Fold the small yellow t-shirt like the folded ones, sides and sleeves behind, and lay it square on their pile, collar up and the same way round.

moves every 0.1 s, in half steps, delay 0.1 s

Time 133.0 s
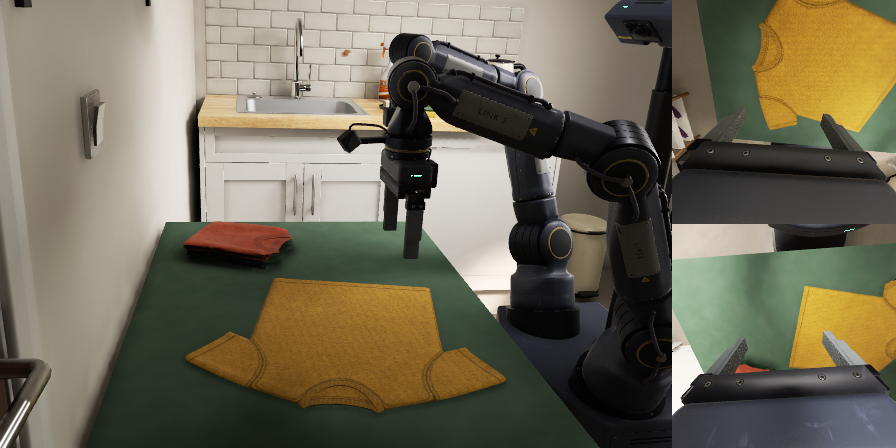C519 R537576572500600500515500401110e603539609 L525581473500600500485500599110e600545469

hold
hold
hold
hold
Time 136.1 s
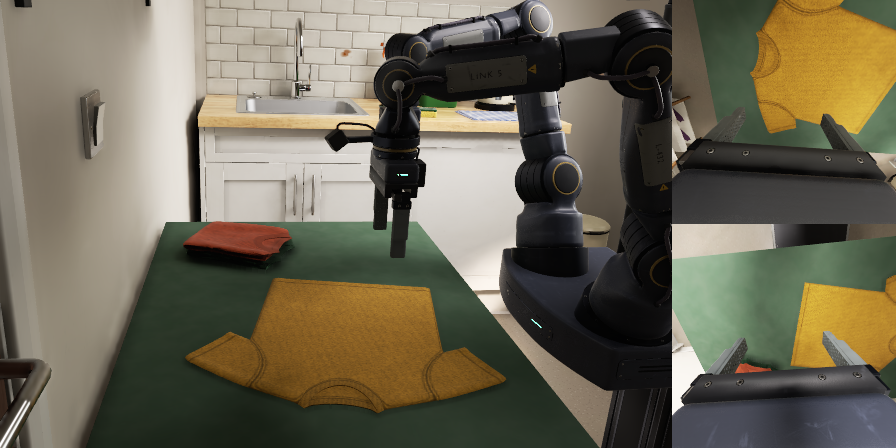C519 R537576572500600500515500401110e604502610 L524581474500600500486500599110e601508464

Re494482499 Le494484499
R503496500 L503496500
Re496492498 Le497492500
hold
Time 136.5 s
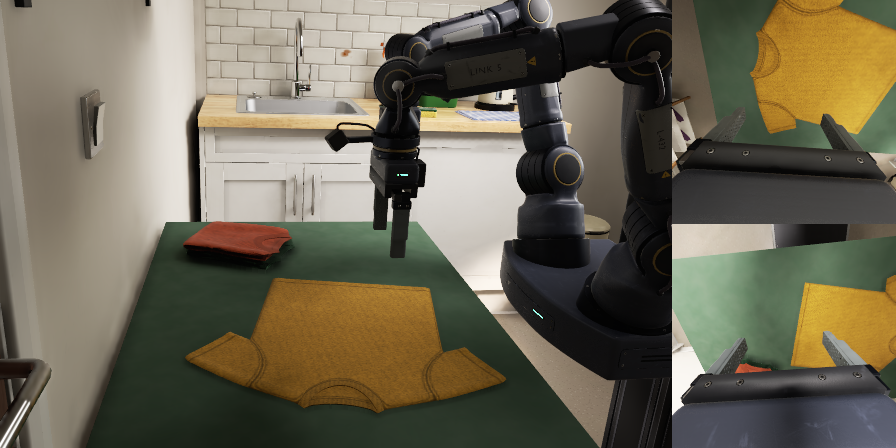C519 R537576572500600500515500401110e603498610 L524581474500600500486500599110e600504464

hold
hold
hold
R493504497500494500497 L496506498500508500497
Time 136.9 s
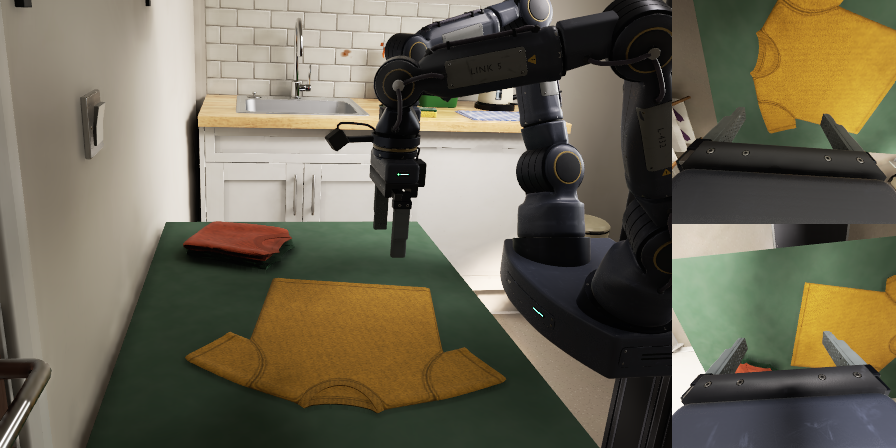C519 R537576572500600500515500401110e603497610 L524581474500600500486500599110e600503464

R485510493500488500500 L489514495500516500494
R480516492500484500500 L485520493500522500500
R477516492500482500500 L485522493500524500500
R477518492500480500493 L485522493500524500497
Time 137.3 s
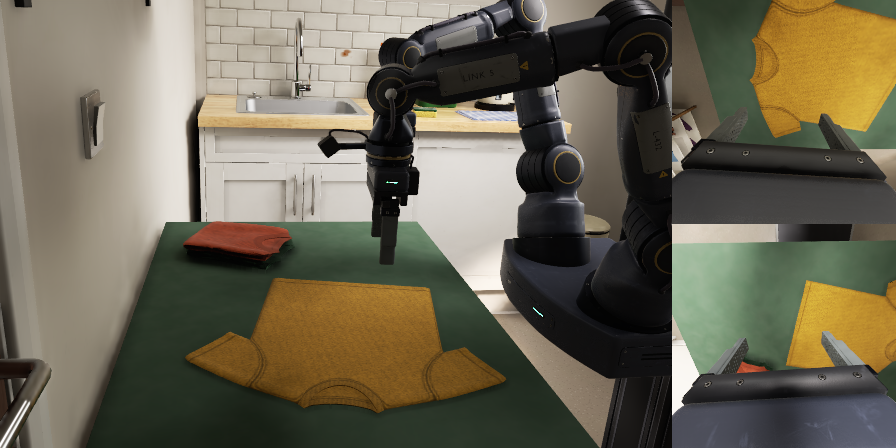C519 R533579571501600500525500403107e598498608 L521585473500600500499500600104e596505464

R474522491498478501489 L483526493500526500492
R474524491500478503500 L481526494501528502500
R473526490501478502496 L480528492501530502496
R472526488500476500500 L480528489500532500500
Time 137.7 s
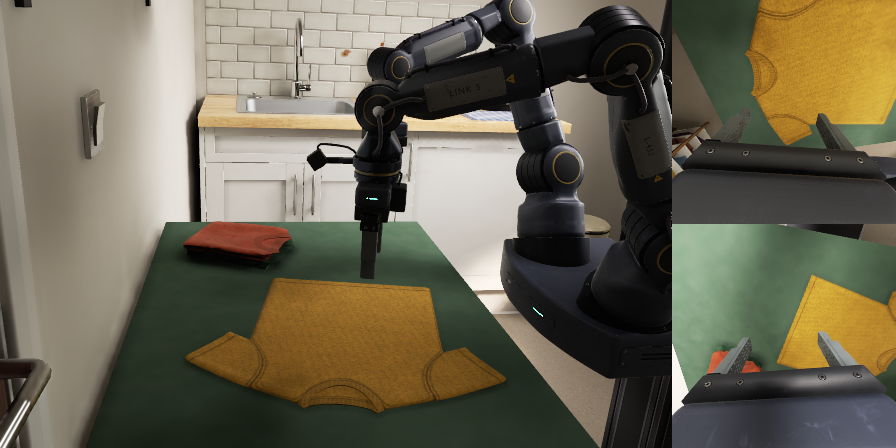C519 R528583569500600500538500408092e593499607 L518590472500600500517500599092e593508463

R470528489500474500495 L479532491498534501495
R469530490500474500500 L477532492498534501500
R470532489498474501495 L477532492500534500495
R469534487498472501500 L476534490500536500500
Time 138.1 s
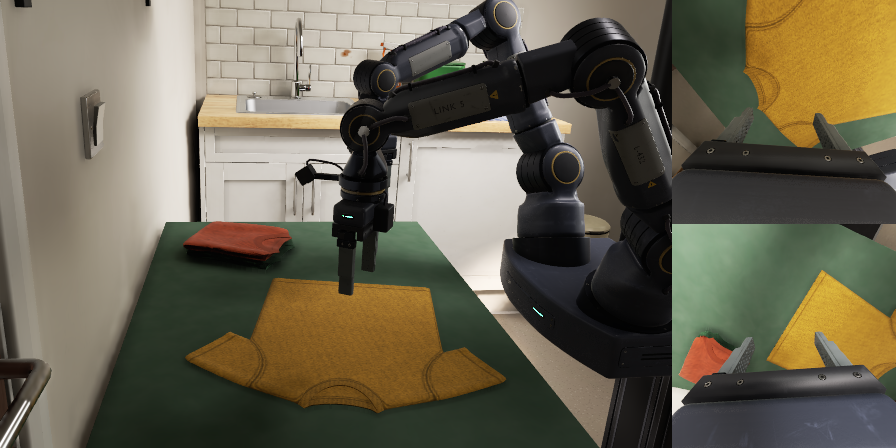C519 R521590567501600500554500416082e585502604 L513597470500600500540500592082e587512461

R470534489501472502495 L477534492501536502495
R469536490501472502500 L476536490501536502500
R470536489500472500495 L478536489500536500495
R470538489500472500500 L476534490500536500500
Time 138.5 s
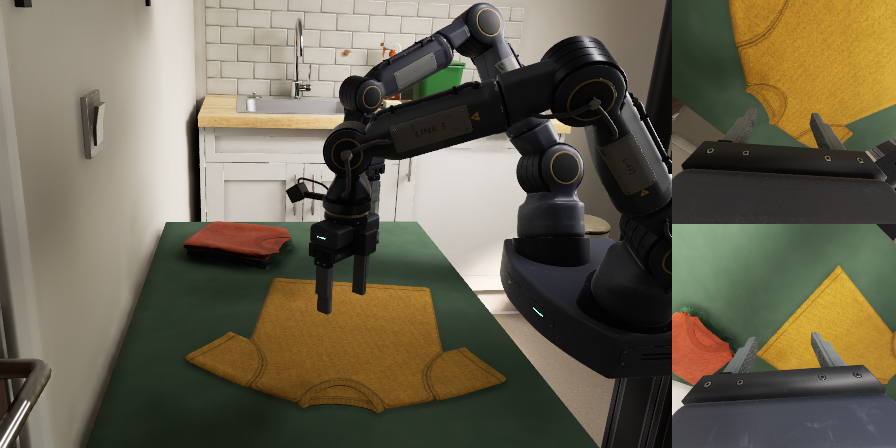C519 R514598564500600500570500429072e577506602 L507604467500600500563500578072e581518459

R470538489498470501495 L476534490500536500495
R471538491498472501500 L476534490498536501500
R473540490500472500495 L476534490500536503495
R473542490501472502500 L476534490501536502500
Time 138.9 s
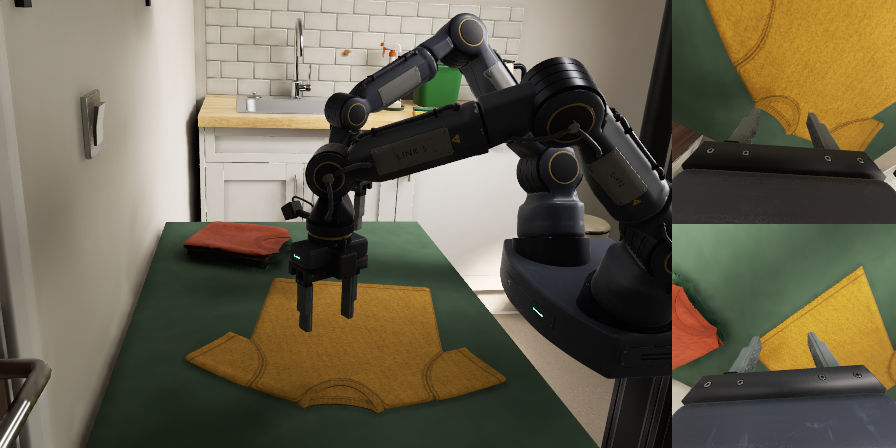C519 R508606562500600500584500445062e568512600 L502612465500600500581500559062e576524458

R473542490500472503496 L476534490500536500496
R474540491498474501500 L477534492500534500500
R477540492500474500496 L479532491500532500496
R477540492500476500500 L479530491500532500500
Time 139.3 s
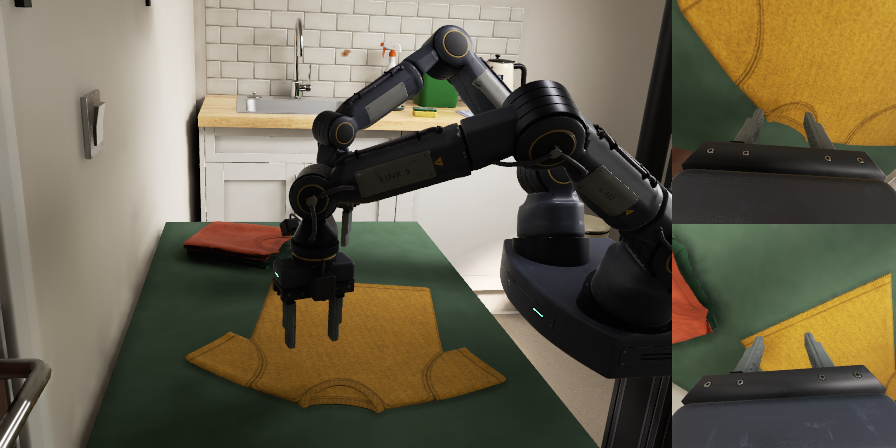C519 R502615560500600500593500463054e561518598 L497619463500600500593499536054e570532456

R478538493500476500496 L480528492500530503496
R479538495500478500500 L481528494500530503500
R483536493500478500497 L483526493500528500497
R483532493500480503500 L483524493500526500500
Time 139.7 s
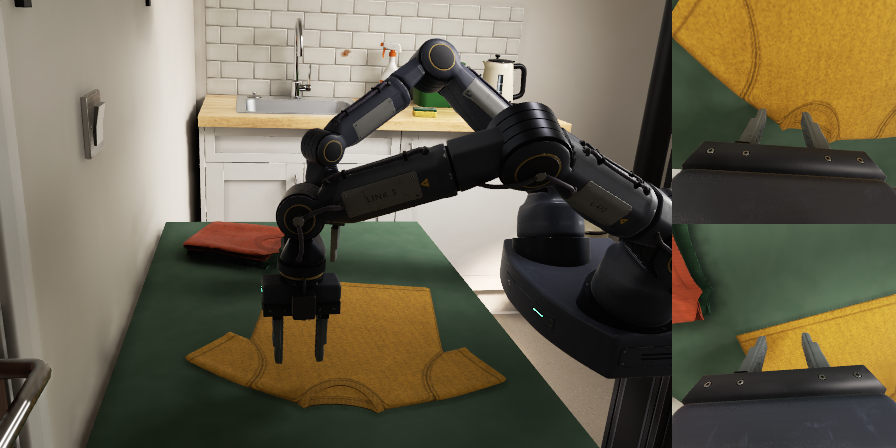C519 R497623558501600500598499479047e555525597 L492626461500600500599500515047e566539456

R484532494500480503497 L485522493500524500497
R487530495500482500500 L487520495500522500500
R489526495500486500500 L489518495500518500500
R493514497500492500500 L493510497498512501500
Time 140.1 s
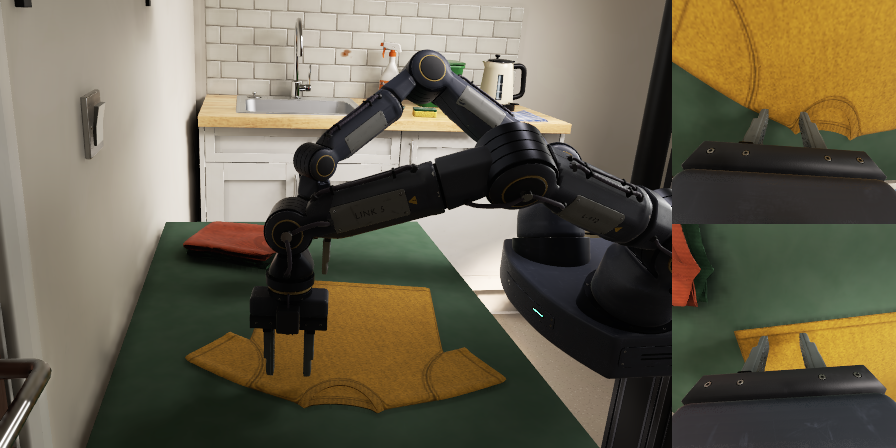C519 R494630557500600500600500493044e550531595 L489631460501600500600499498044e563545456

hold
hold
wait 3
R503498500
R504496502 L503496500
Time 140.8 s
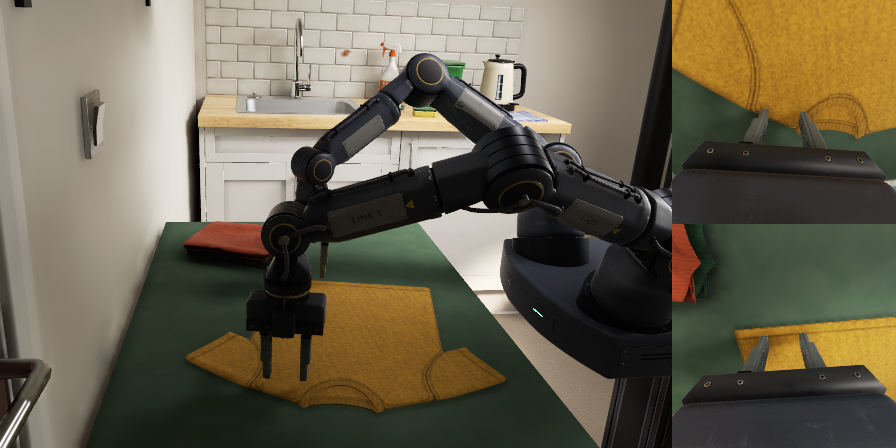C519 R493632557500600500600500495044e549533595 L488631460500600500600500495044e562547456

hold
hold
hold
R502500499 L503500500
R502504499 L503504500
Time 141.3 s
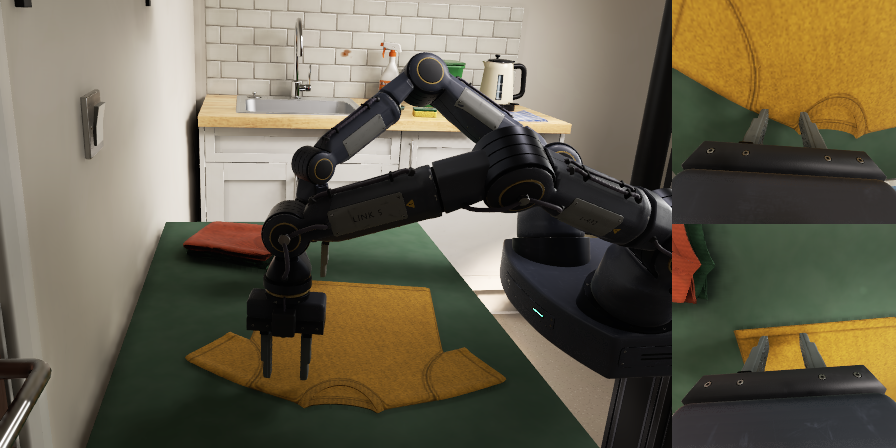C519 R493631557500600500600500495044e549532595 L488631460500600500600500495044e562547456

R502508499 L502508499501500502500
R502510499 L502510499
R502510499 L503510498
R502510499 L503510498
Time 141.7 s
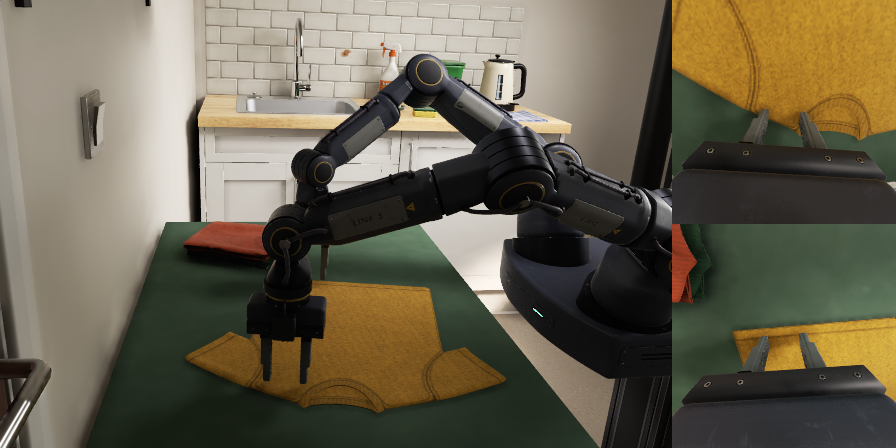C519 R493633557500600500600500495044e549533595 L488633459500600500600500495044e562547456

R502510499 L502510496
R500508500 L500510497
R500504500
hold
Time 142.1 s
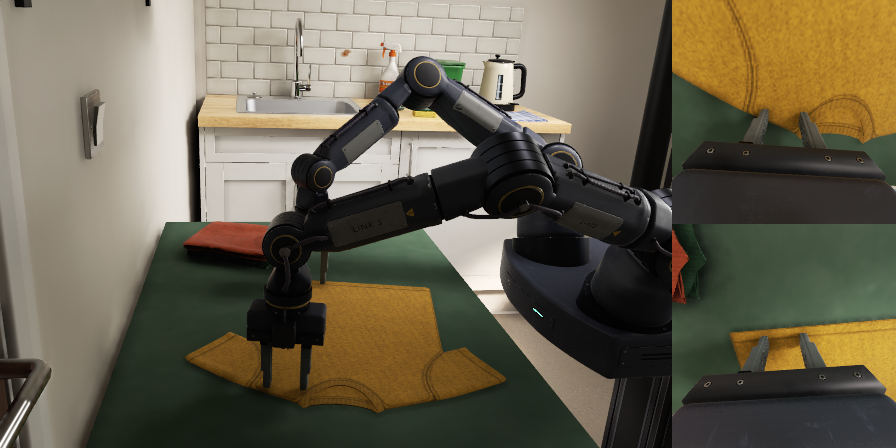C519 R493635556500600500600500495044e548534594 L488635459500600500600500495044e562549455

hold
R503500500
R502502499 L503502500502500499500
R503504500 L503504500
R501506502 L503506500
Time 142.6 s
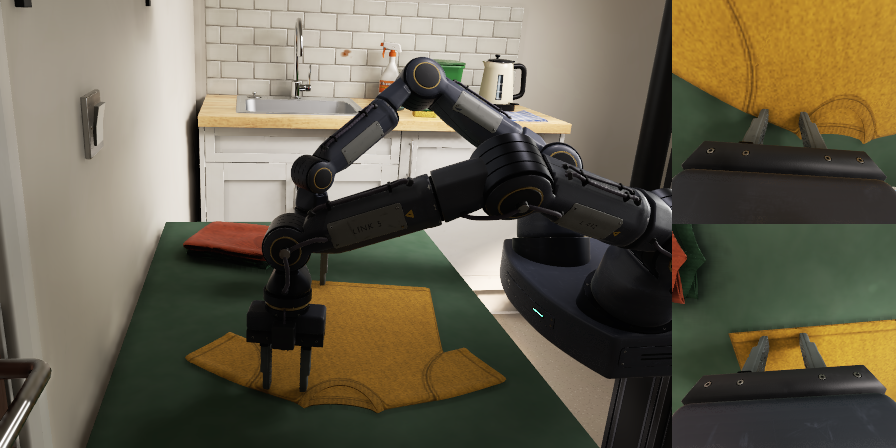C519 R493636556500600500600500495044e548535594 L488636459500600500600500495044e562549455

R501506502 L501506502
R503506500 L501508502
R503508500 L501508502
hold
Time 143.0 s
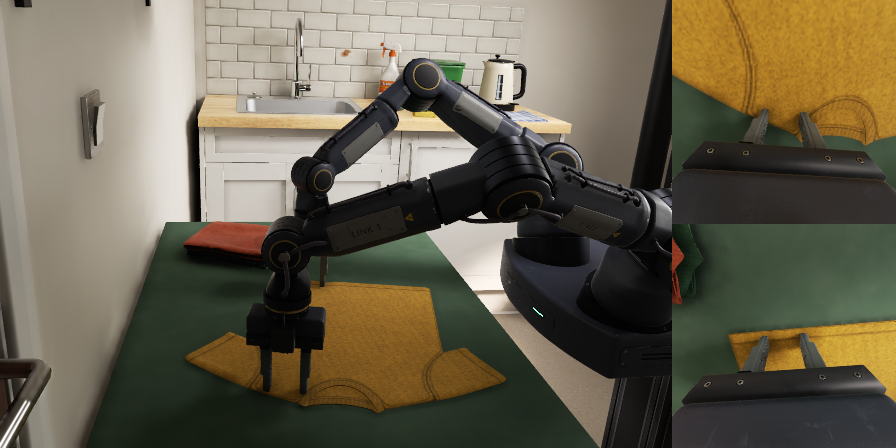C519 R493636556500600500600500495044e547535594 L488636459500600501600500495044e561550455

R503506500500500500500
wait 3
R503506500500500500495 L503506500500500500495
hold
hold
R503504500
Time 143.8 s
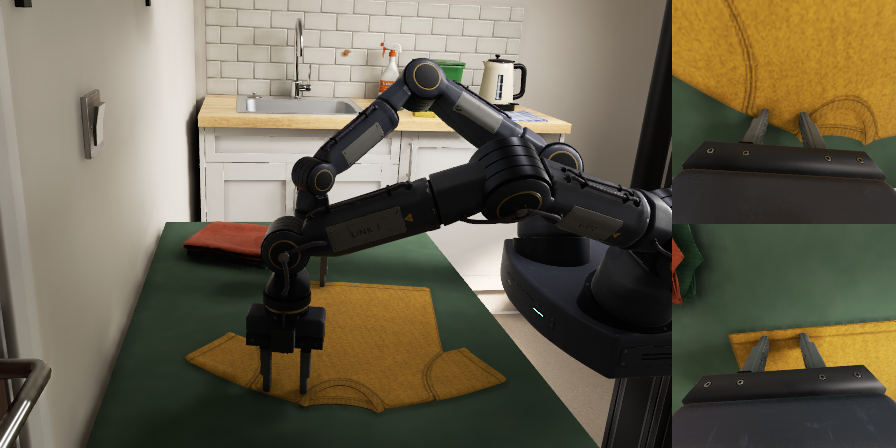C519 R493636556500600500600500495044e547535594 L488637459500600501600500495044e561550455

hold
hold
R501506502500500500496 L501506502498500501496
hold
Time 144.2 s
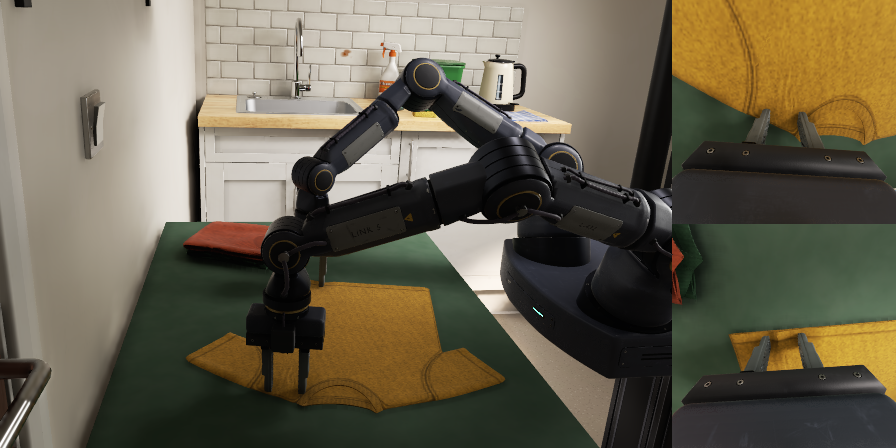C519 R493636556500600500600500494036e547535594 L488636459500600500600500495036e561550456

L501506502501500502497
R501504502500500500497
R501506502500500500495 L503506500500500500497
R503506500
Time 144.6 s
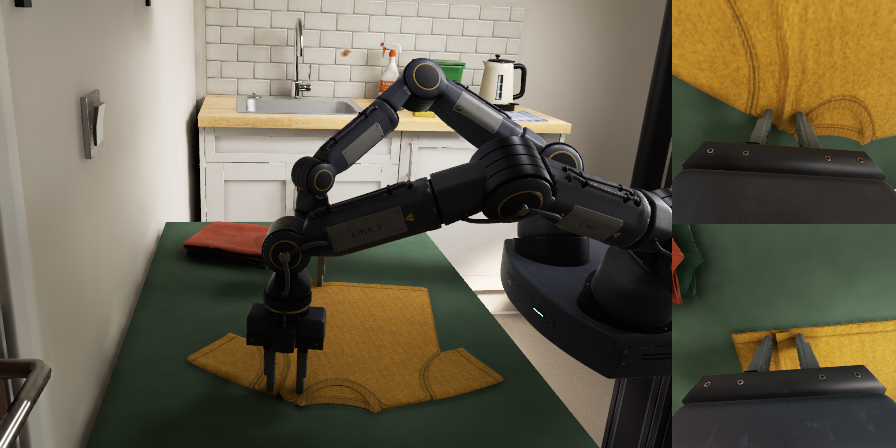C519 R493636556500600500600500494031e547535594 L488636459500600501600500495031e561550455

hold
hold
R503504500500498500495 L501506502501500502495
hold
R501506502500500500500 L501506502500500500500
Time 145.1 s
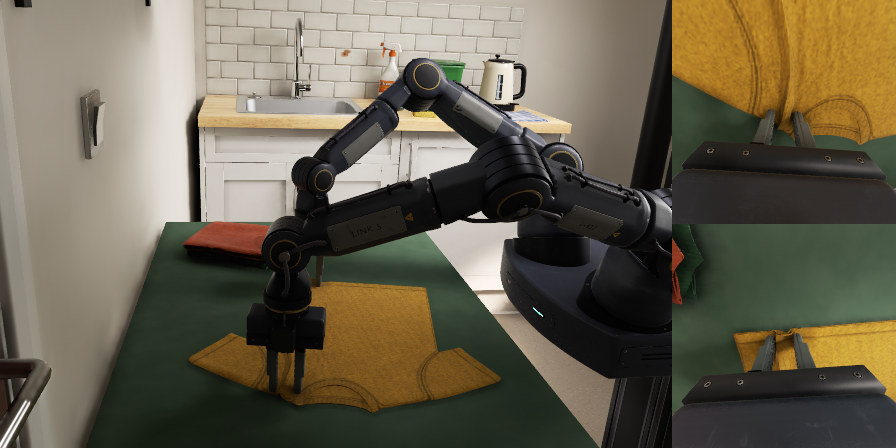C519 R493636556500600500600500495026e547535594 L488636459500600501600500495026e561550455

hold
R503506500500500500495 L501506502500500500496
hold
L501506502500500500497
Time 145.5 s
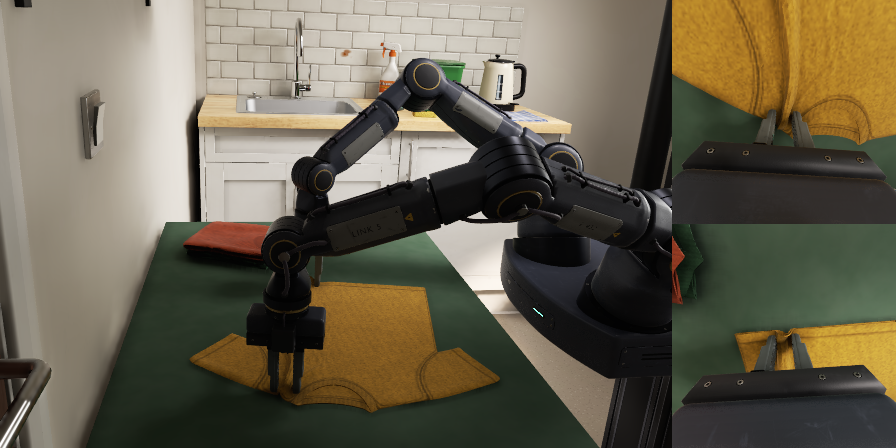C519 R493636556500600500600500495022e547535594 L488636459500600501600500495023e561550455

hold
R503506500500500500495 L503506500501500502497
hold
hold
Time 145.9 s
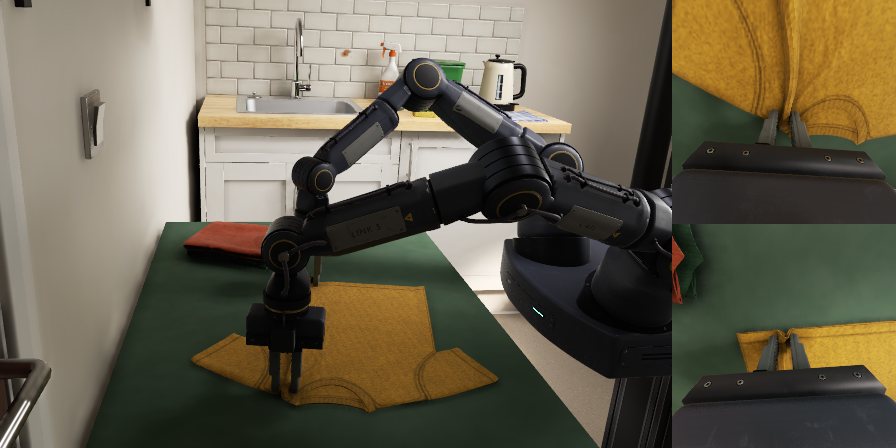C519 R493636556500600500600500495017e548535594 L488636459500600501600500495018e561550455

R501504502
R501506502500500500495 L501506502500500500495
hold
hold
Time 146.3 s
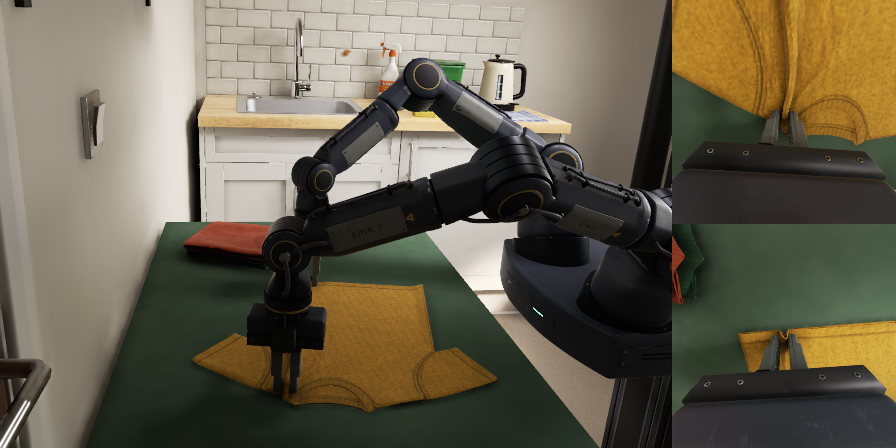C519 R493636556499600500600501495013e547535594 L488636459500600501600500495013e562550455

hold
R503504500500500500496 L501508502500500500496
hold
R503506500 L503506500
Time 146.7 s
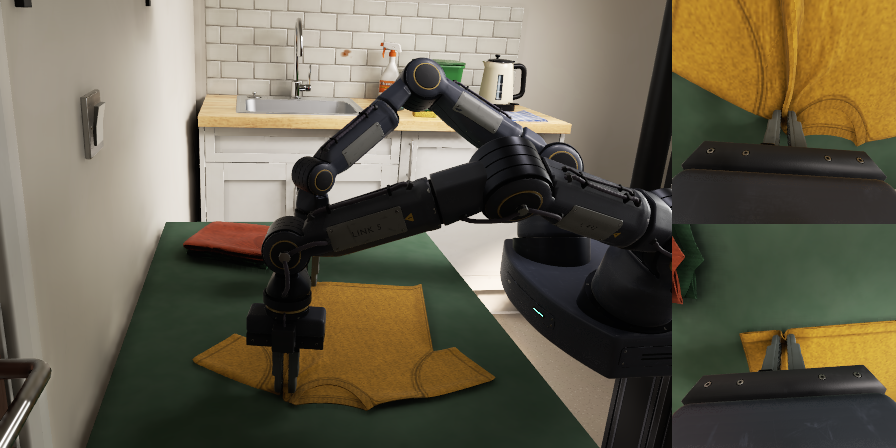C519 R493636556499600500600501495009e548535594 L488636459500600501600500495009e561550455

hold
R503506500500500500497 L503506500498500501497
hold
R503506500500500500503 L501506502500500500503
hold
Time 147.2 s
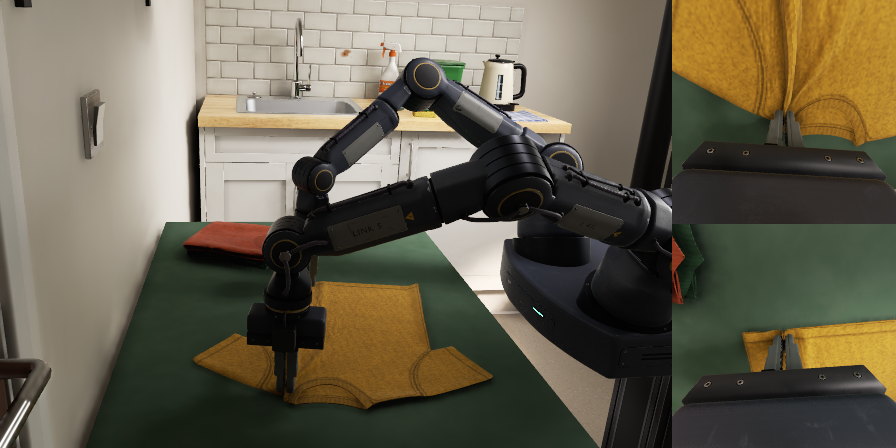C519 R493636556499600500600501494004e548535594 L488636459500600500600500495004e562550455

R503506500500498497495 L503508500500500500495
hold
R503506500500500500500 L503506500
hold
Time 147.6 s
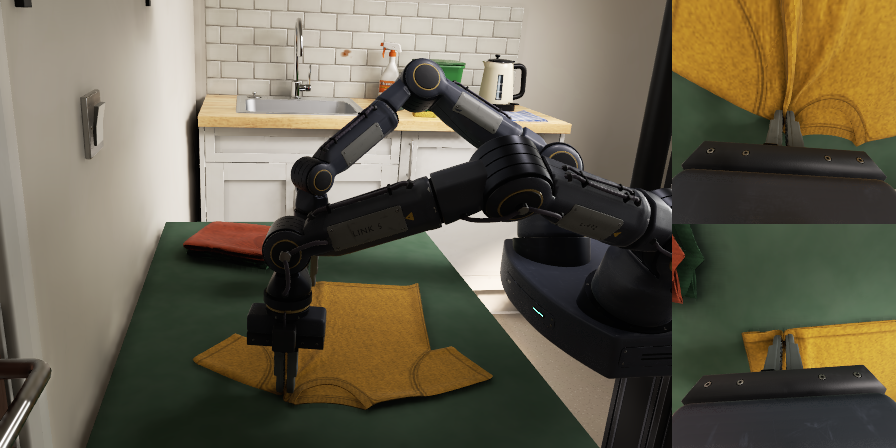C519 R493636556500600500600500495005e547535594 L488636459500600500600500495003e562550455

hold
hold
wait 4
R503492500 L500494500
R503480500 L500482500501502502500
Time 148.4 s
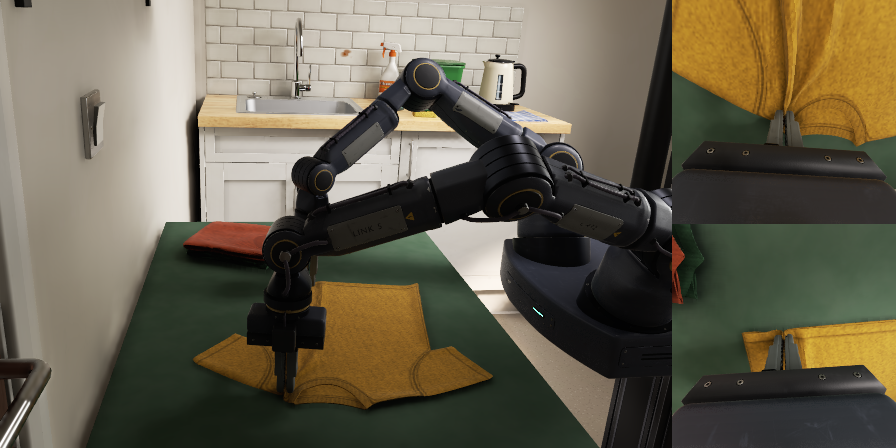C519 R493636556499600500600501495003e547535594 L488636459500600501600500495003e562550455

R503466500500500503500 L502468499501502504500
R504460502501500504500 L502458499
R501454502501500504500 L501454502500500503500
R501452502 L500450500498500504500
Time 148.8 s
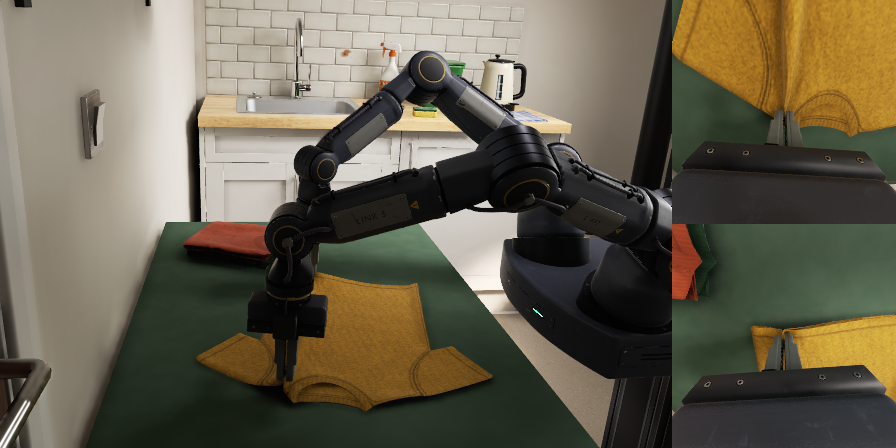C519 R493630556498600500600502495003e550531595 L488630459498600501600502494003e563546455

R498448501501500504500 L502448499499500506500
R501446502501498504500 L499444498499498506500
R497438502500498507500 L498440501500498507500
R492436503500496510500 L496436501501498509500
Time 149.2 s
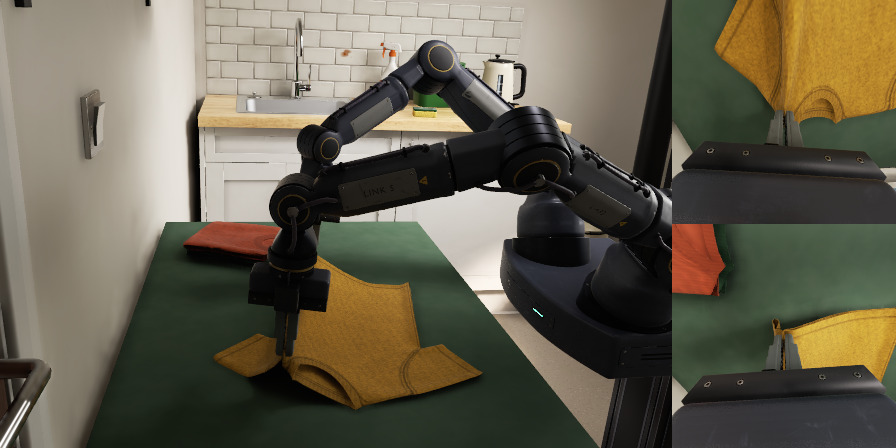C519 R493619556495600500600505495003e554526596 L487619459494600500600506495003e566540455

R487430502501496512500 L494428502501496512500
R482426503501496512500 L492426503501496512500
R478424503501496512500 L492426503499496513500
R475422506499496513500 L492422503499496513500
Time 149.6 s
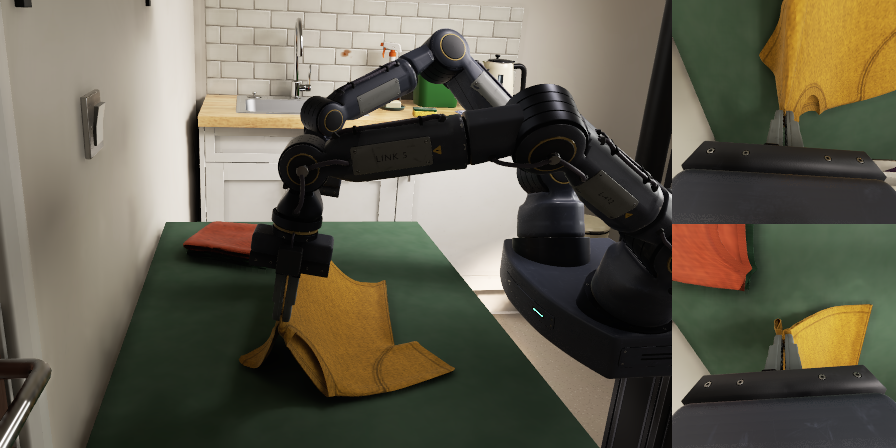C519 R489604557487599500599513498003e559520597 L486605459486599501599514497003e570533455

R472422505499496513500 L491422504501496512500
R470422506502496513500 L489420505501496512500
R469424505502496513500 L489424505499494513500
R471426503499496513500 L489424505499494513500
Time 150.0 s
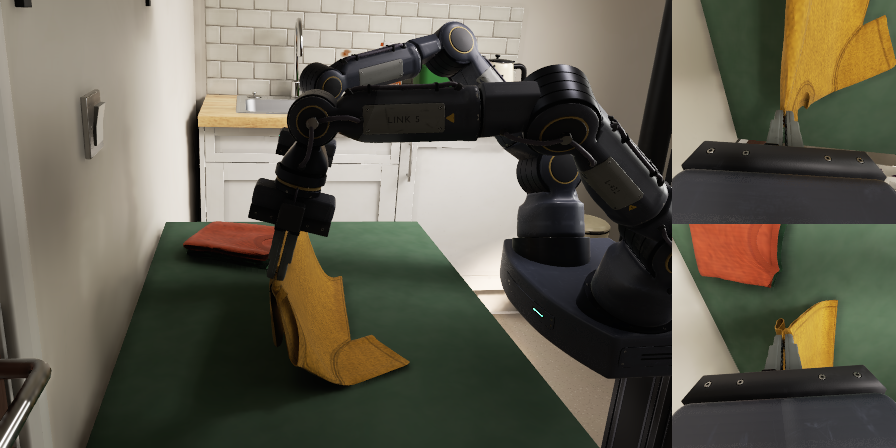C519 R483588558479598500598521501003e562516597 L483589460478598500598522500003e574527456

R471428503499496513500 L488428504499496513500
R473432504499496513500 L487430502499496513500
R472436502499496513500 L488436504499496513500
R472436502500496514500 L488436504499496513500
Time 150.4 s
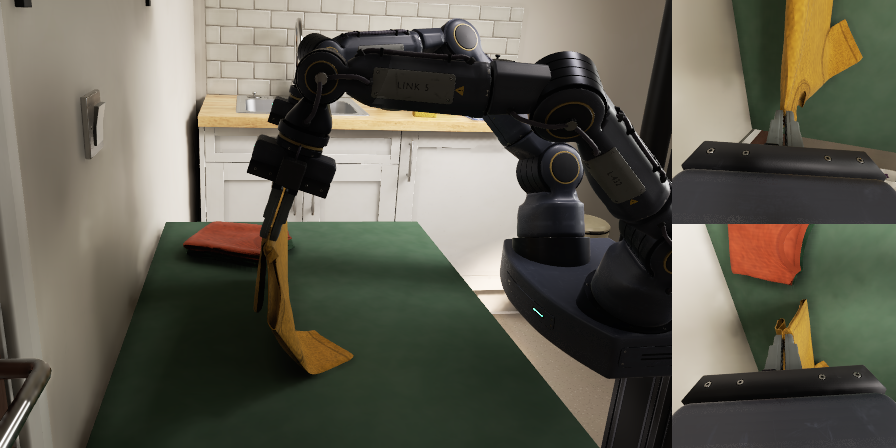C519 R477574558470595499595530504003e564515596 L480574460470595499595531503003e577523458

R474440501500496514500 L488440501499496513500
R474442501499496513500 L486442500499496513500
R474446501500496510500 L486446500498496511500
R473450500500496510500 L487450502498496511500
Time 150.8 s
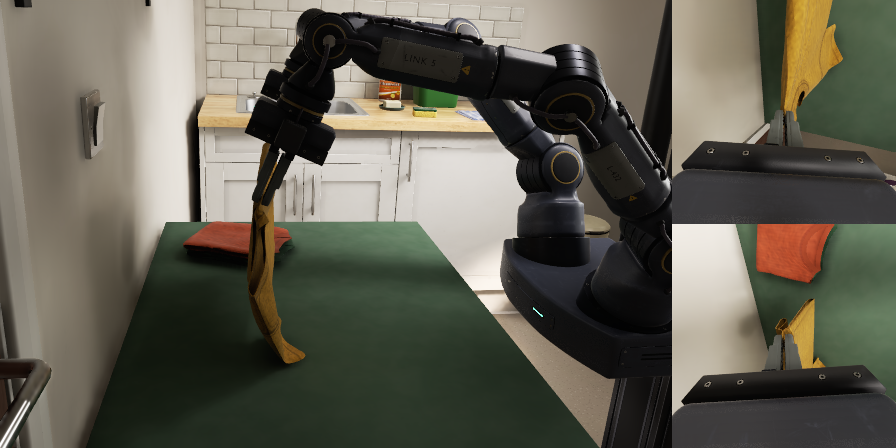C519 R470560559461592497592539507003e563515594 L477560461461592497592540506003e577521461

R476454500501496512500 L487454502500496510500
R476454500499496513500 L486452500500496510500
R477458502500498510500 L488460501500498510500
R478462501499498508500 L488464501500498510500
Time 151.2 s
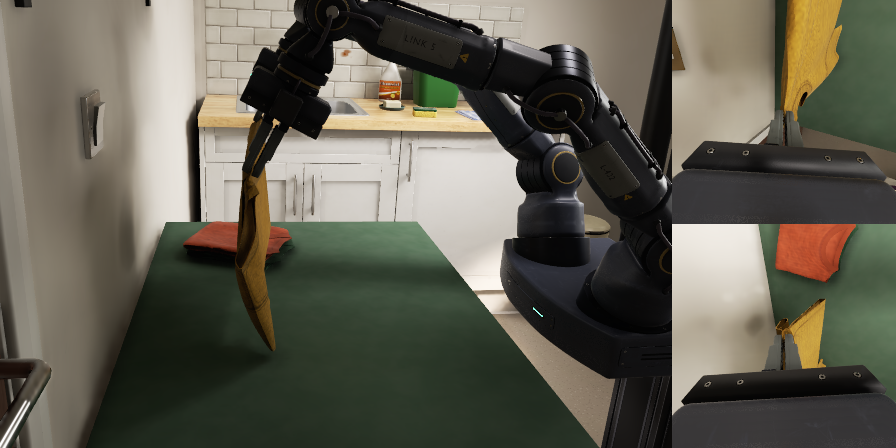C519 R465551558455589496589545509003e562516591 L474551461455589496589545508003e576521464

R481466501499498508500 L490464500500496510500
R486472500500498507500 L491472501
R491480501 L497482502498498504500
R497492500500500503500 L500492500500500503500
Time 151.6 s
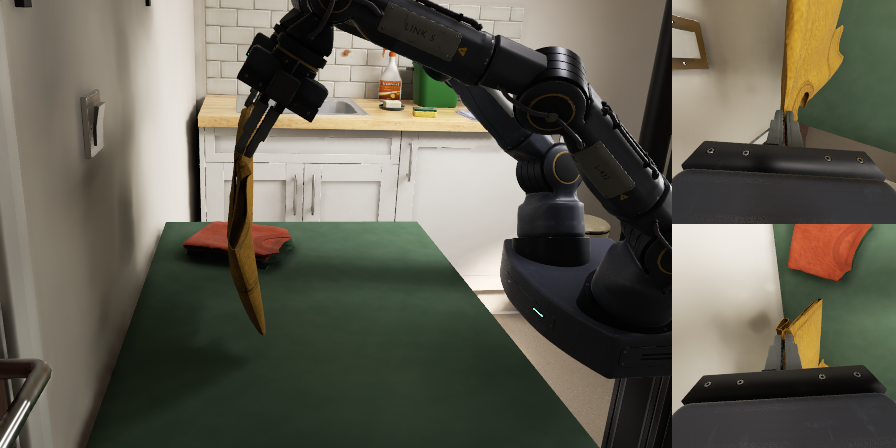C519 R462545558451587495587549510003e560518589 L472547461451587495587549509003e574522466

R497502502500500503500
hold
hold
hold
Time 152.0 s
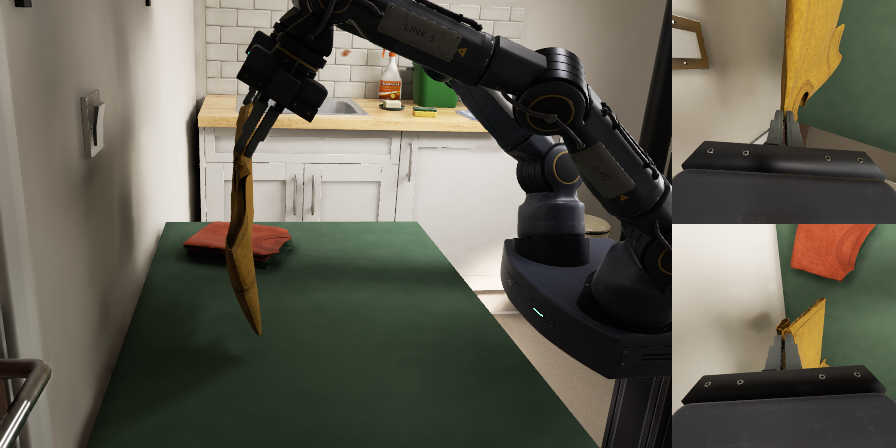C519 R461545558450587495586550510003e560518588 L471546461451587495586550509003e574522467

hold
hold
R502502503
hold
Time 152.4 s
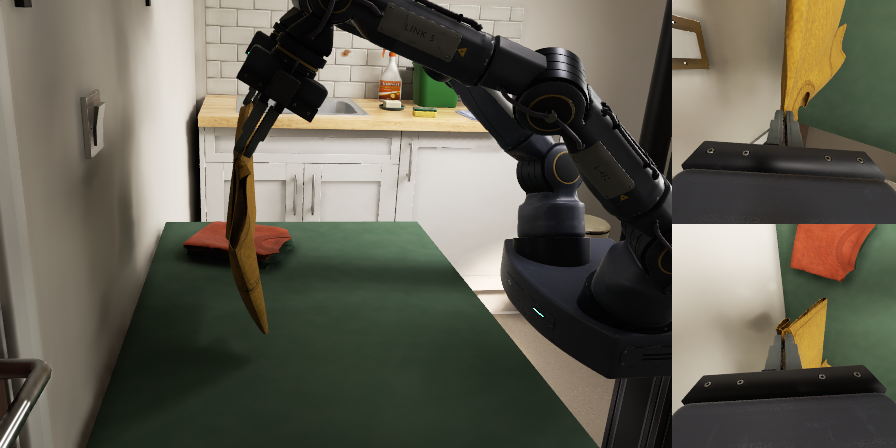C519 R461545558450587495586550510003e560518588 L471546461451587495586550509003e574522466

hold
hold
hold
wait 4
R496482501500500503500 L497476500499500506500
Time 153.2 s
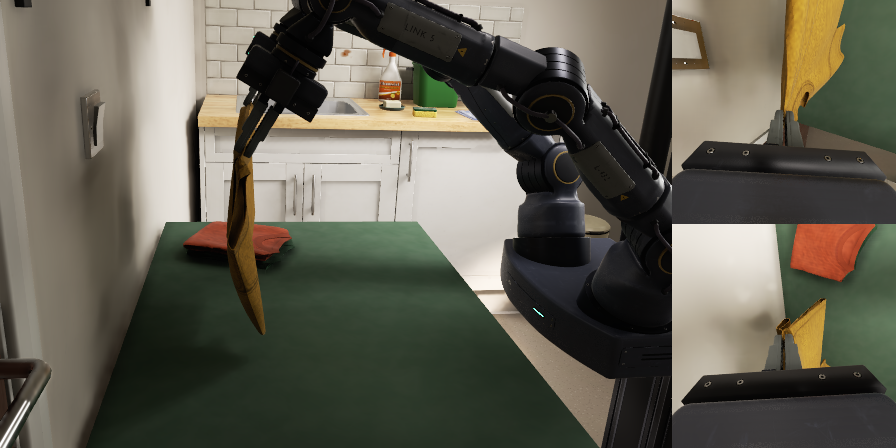C519 R461546558450587495586550510003e560518589 L471546461451587495586550509003e574522466

R490468500499500506500 L493460500499498508500
R501502502500500500500 L501500502500500500500
hold
R505512504500500500500
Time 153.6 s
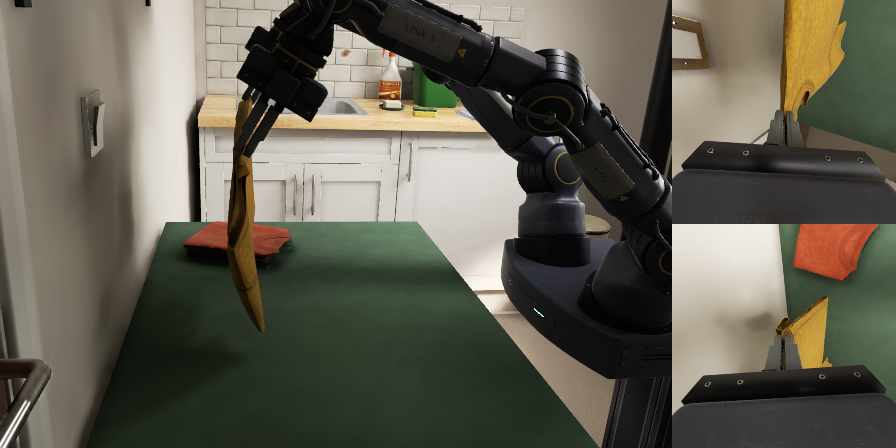C519 R460543558449586495586551510003e559519587 L471546461451587495586550509003e574523467

hold
R502508503
hold
hold
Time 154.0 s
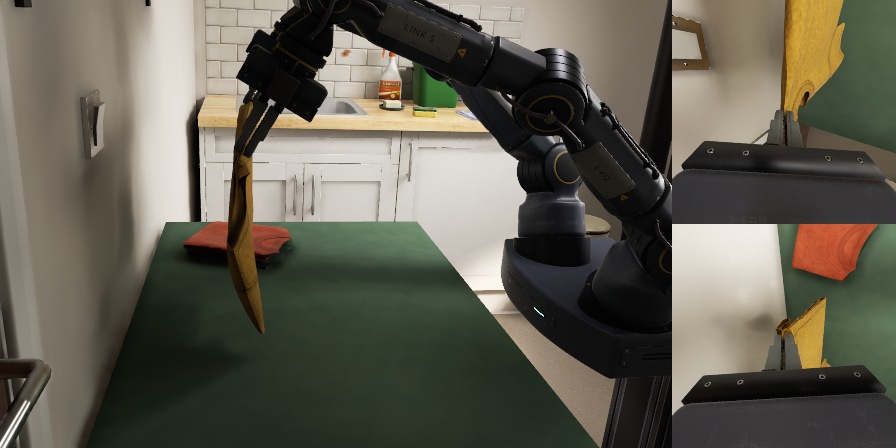C519 R461545558450586495586551510003e560518588 L471546461451587495586550509003e574522467

R506496501500500500500
hold
hold
L503496500
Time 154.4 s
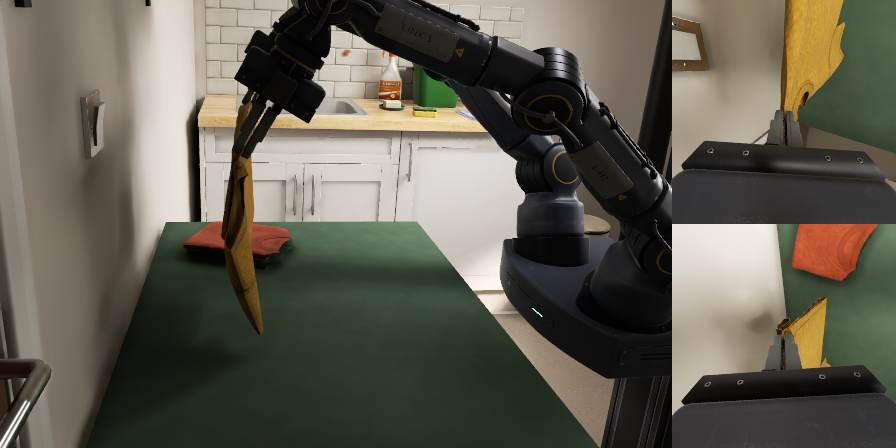C519 R460545559450586494586550509003e560518589 L471547461451587495587549509003e574522467

hold
hold
hold
hold
